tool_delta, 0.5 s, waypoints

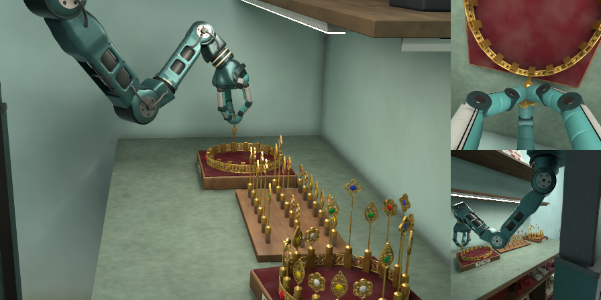R 30 402 1683, 12 99 9, -97 10 24, 0, tips 0 -7 151, 6 3 152, -9 5 153. Base. Camera 534, 0 28 96, 100 -1 0

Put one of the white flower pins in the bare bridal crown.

R502501514500500500499t500511494i485492490m518489488 B500500500
